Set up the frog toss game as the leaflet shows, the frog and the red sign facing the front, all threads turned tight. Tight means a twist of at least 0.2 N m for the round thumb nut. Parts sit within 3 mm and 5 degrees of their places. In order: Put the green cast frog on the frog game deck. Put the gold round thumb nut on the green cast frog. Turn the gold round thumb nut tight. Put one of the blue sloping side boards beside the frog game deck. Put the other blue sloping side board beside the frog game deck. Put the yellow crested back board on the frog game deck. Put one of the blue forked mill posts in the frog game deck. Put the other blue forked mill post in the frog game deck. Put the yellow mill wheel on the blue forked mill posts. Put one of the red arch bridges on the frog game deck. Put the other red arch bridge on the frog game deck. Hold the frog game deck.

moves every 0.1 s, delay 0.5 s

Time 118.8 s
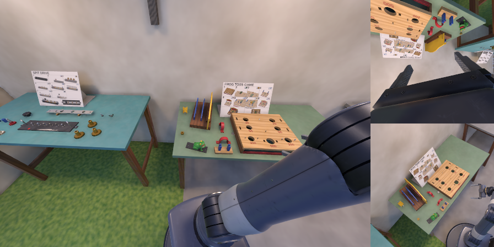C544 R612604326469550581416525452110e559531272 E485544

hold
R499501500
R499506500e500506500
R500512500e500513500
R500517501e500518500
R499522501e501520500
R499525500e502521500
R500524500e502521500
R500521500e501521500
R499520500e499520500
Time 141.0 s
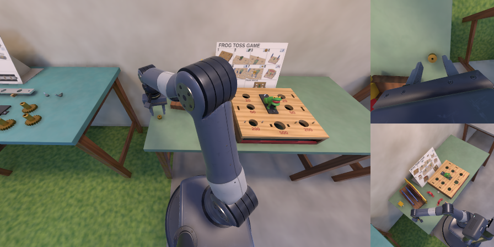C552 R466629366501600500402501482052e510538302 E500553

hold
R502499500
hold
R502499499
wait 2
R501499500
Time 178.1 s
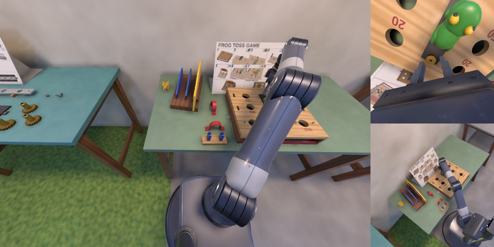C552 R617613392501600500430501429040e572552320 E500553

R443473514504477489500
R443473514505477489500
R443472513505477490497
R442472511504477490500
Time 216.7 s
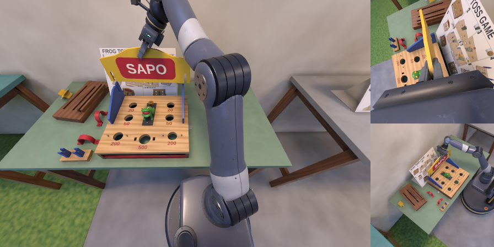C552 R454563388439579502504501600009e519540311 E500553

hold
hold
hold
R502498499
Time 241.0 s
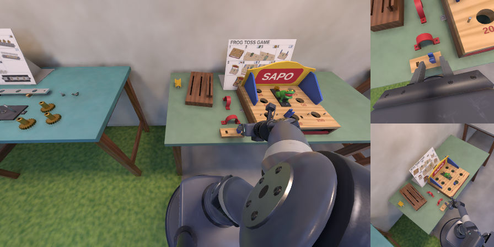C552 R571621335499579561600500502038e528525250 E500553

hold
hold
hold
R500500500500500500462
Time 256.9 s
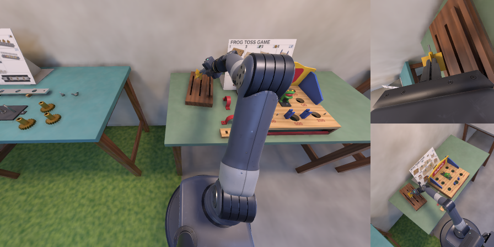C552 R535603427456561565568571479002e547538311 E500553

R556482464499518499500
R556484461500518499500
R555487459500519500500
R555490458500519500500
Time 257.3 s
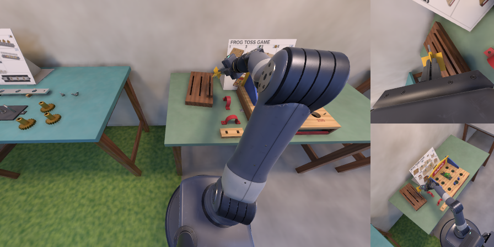C552 R560594413471561574561571465002e550530295 E500553

R555493458500520499500
R555497457500520500500
R555501457500521500500
R555506457499521500500
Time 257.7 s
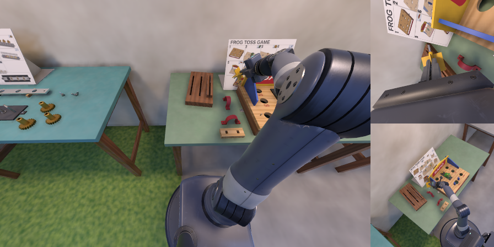C552 R583587395492561579549571450002e548525280 E500553

R556510458499521500500
R556515459500522499500
R554519460500522499500
R546521466499518500500
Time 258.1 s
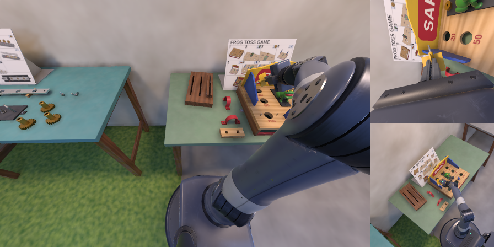C552 R606586376515561578532571438002e545524270 E500553

R537522473499514500500
R527523481500510500500
R519522487500507500500
R510515493
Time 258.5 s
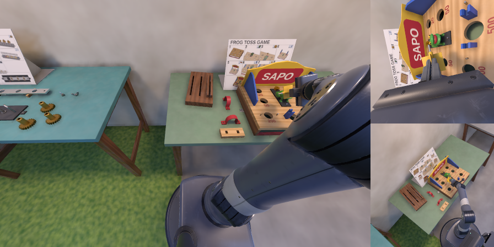C552 R629592358539561569511571431002e546524269 E500553

R504509497
R501505499
hold
hold
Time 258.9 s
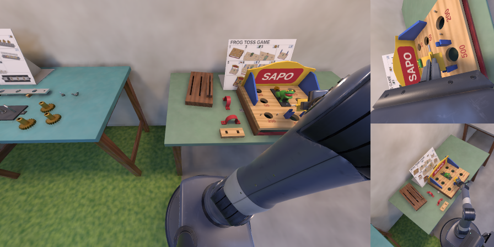C552 R642601348549562562500571429002e551524271 E500553

hold
hold
hold
R499499501
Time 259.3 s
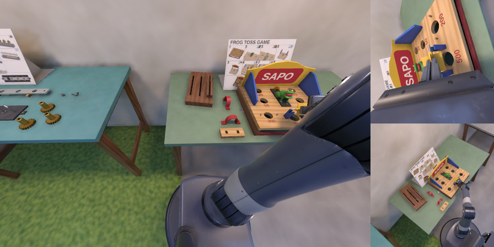C552 R643604347550562561499571429002e553525272 E500553

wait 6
R501503500500501499500
R502506500
R502506500
R501506500
R500507500
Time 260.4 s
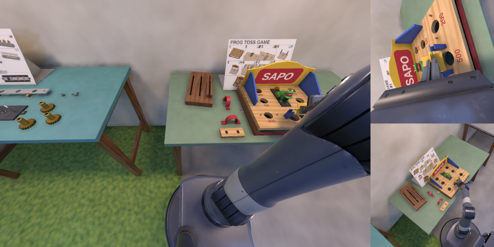C552 R642604348550562561500571429002e553525272 E500553

R500509500
R500508500
R500505500
R499502500
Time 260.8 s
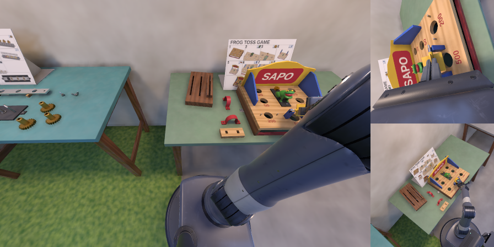C552 R643607348551561561500571429002e554525273 E500553

hold
hold
hold
R500501500500500500515
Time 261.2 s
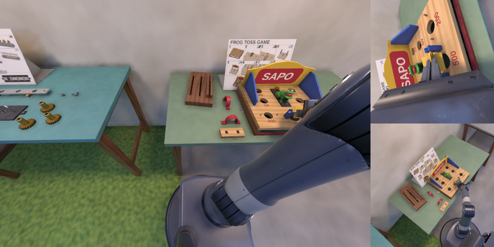C552 R643610348551561561499571429002e556526274 E500553

hold
hold
hold
hold
hold
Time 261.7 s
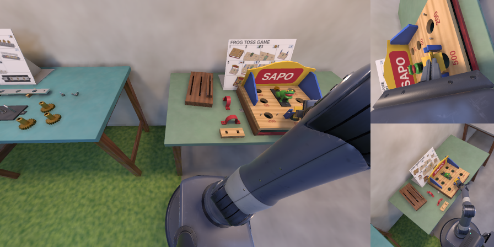C552 R643610348550561561499571429003e556526275 E500553

R496493495
R492487489
R488481484
R485479482
R484482488499498499500
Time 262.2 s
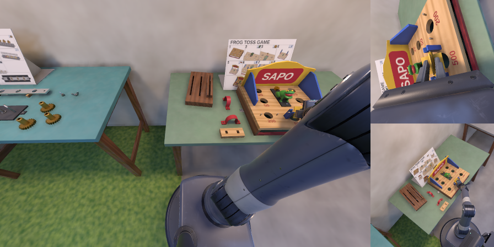C552 R643610348551561561499571429017e556526275 E500553

R484488497499496498500
R476491508497492496500
R467491517495488494503
R457491525494482491500
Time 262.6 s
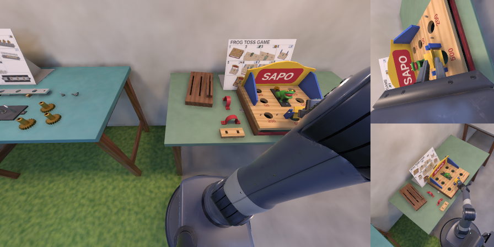C552 R638603342551561561499571429017e547524268 E500553

R449492530492477489509
R447493531491475488500
R447496532491473487507
R451501531491472487500
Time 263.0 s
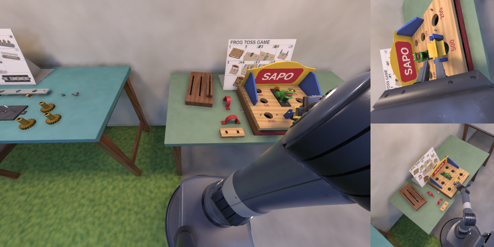C552 R628598345547561564512567427017e540523264 E500553

R455506530490471486507
R459513529490471486500
R462520529490471487506
R464526531491471486500
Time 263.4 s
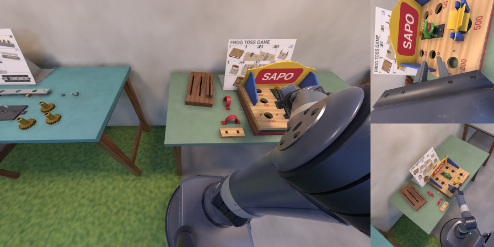C552 R606596358534563570549552430033e536523260 E500553

R465532533491471486500
R468534532491474487500
R471534530492477489500
R478527524494482492500
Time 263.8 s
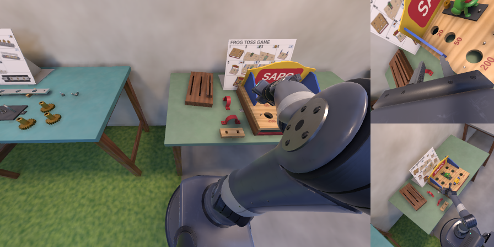C552 R588601371517569570584528453046e540523265 E500553

R485520517496488495503
R492512510499494497500
R496507505500497499500
R499502502500499500500
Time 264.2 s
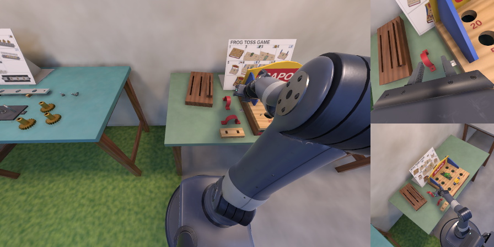C552 R574615385504576564599506487046e546525281 E500553

hold
hold
hold
hold
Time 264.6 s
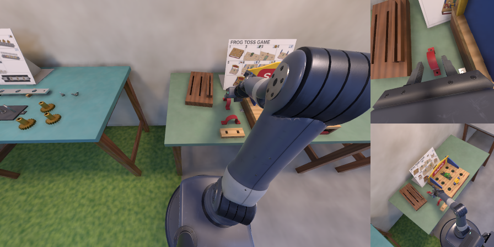C552 R570622391501579562600500499049e547527289 E500553

hold
hold
hold
R501499499
hold
R500500499
R500500499
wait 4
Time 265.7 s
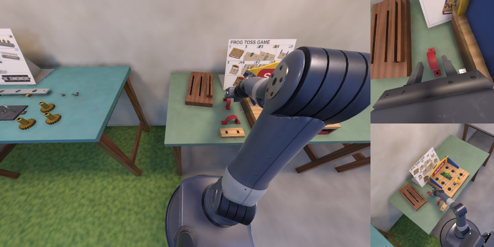C552 R570622391500579562600500499049e547528289 E500553

hold
R499506504
R499512509499499499500
R499515510
R500514509
R500510507
R500505504
R500502501
hold
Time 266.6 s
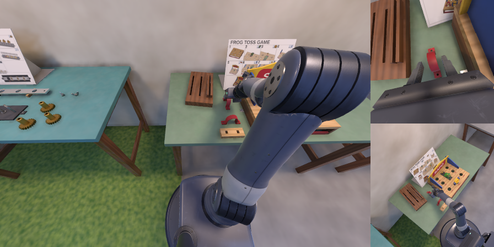C552 R570625393501579561600499500049e548529294 E500553

hold
R500500499501500500460
R500500499501500500460
R500499500500500500460
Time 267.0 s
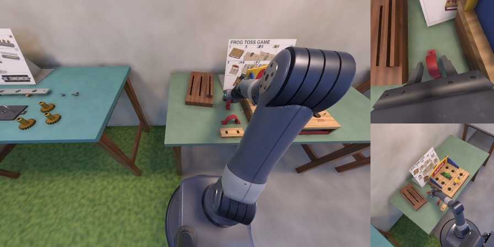C552 R570629396501579561600499500049e549531297 E500553

R500499500500500500464
hold
hold
hold
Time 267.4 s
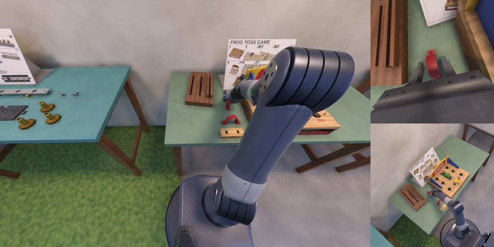C552 R570629396501579561600499500036e549531297 E500553

hold
R501491499
R501480498
R502468497500501501500
R504459494500503501500
R509450490500507500500
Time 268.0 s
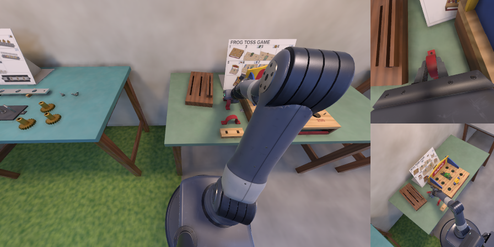C552 R569629396501579561600499500024e549531297 E500553

R514444485500511500500
R521445480500515500500
R529448477500519500500
R538454477499522500500
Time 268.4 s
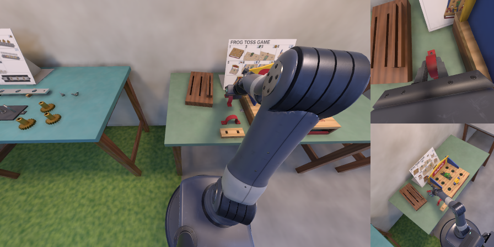C552 R570617395501579561600500498023e547528290 E500553

R546461477499523500500
R554471480500523500500
R560480482500524500500
R564490485500523500500
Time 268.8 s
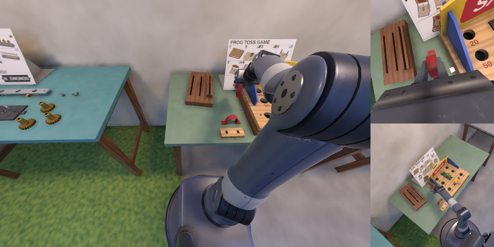C552 R579593387515579560597500476023e543524276 E500553

R565497488500522499500
R565503490500522499500
R565507490500521500500
R563511488500521500500
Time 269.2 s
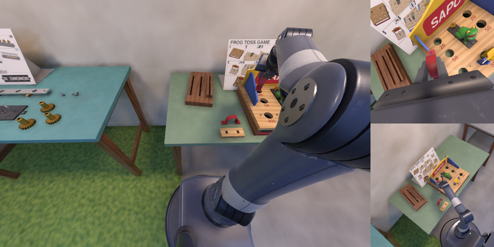C552 R601580377534579551583500444023e544524273 E500553

R563514487500521499500
R561517485500522499500
R559519482500523499500
R555522480500523499500
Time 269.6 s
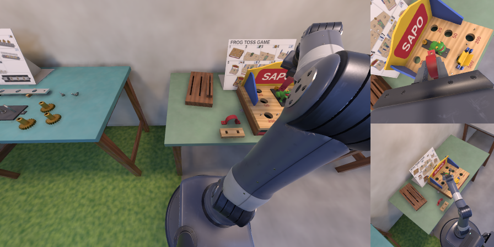C552 R629580371548579537561500421023e552526282 E500553

R549526479500522500500
R538528482500518500500
R528529486500513499500
R517527491500508499500
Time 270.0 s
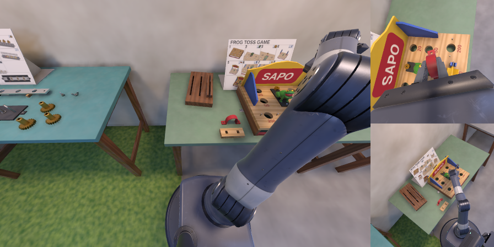C552 R655586364558579519531500405023e564532291 E500553

R509525494500504500500
R504517497500502500500
R501510499
hold
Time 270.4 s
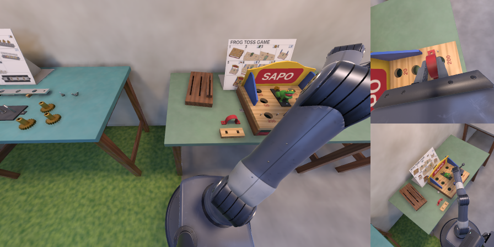C552 R672598356561579503504500400023e575539298 E500553

R500500499
hold
hold
hold
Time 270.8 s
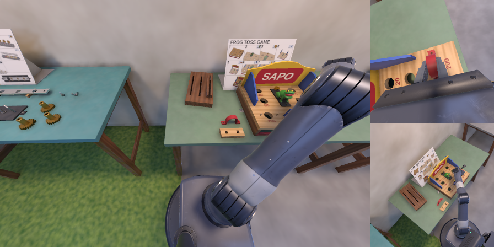C552 R675606354562579500500500400023e578541299 E500553

hold
R499499500
R498499500
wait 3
R500499499
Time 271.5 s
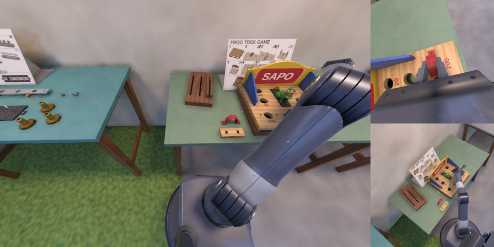C552 R675606354562579500500500400023e578541299 E500553

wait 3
R501502498499500500500
R502505497
R501506497499501500500
R499506498
R499507500
R499508500
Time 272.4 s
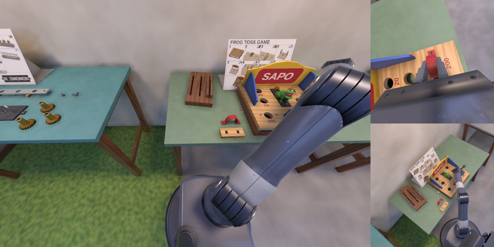C552 R675606354562579500500500400023e578541300 E500553

R500507499
R500505499
hold
hold
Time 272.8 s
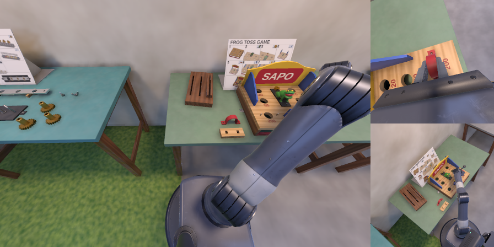C552 R676609353562579498499499400023e579542300 E500553

R499501499500500501514
hold
hold
hold
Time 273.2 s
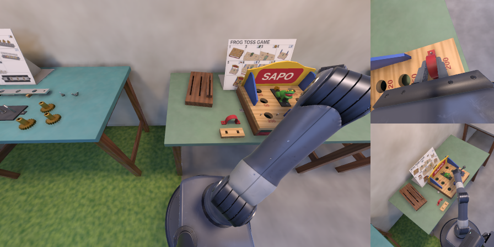C552 R676612354562579498499499400023e579542300 E500553

hold
hold
R495491500
R489483500
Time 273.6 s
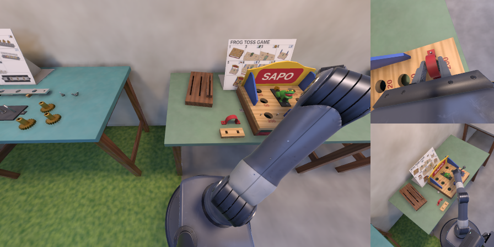C552 R676612353561579498499498400038e579542300 E500553

R486479500500499500500
R484479500500498500500
R480482501500494500500
R474484502500487500504
R463483503500479500500
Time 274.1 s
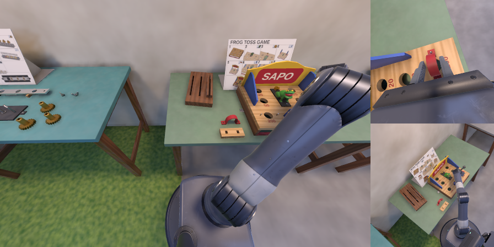C552 R673609354561579498499499400037e578541300 E500553

R451482504500472500513
R442483504501469500500
R437486502501468500510
R435492500500469501500
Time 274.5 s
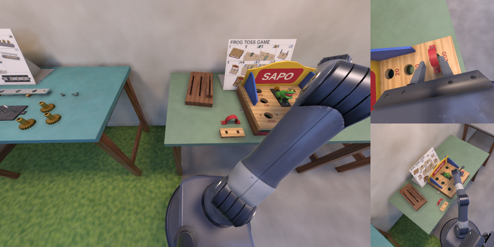C552 R665601354561579505510498401038e570535294 E500553

R434498498500471501508
R434504496500472501500
R435510494500473501507
R437517493500474501500
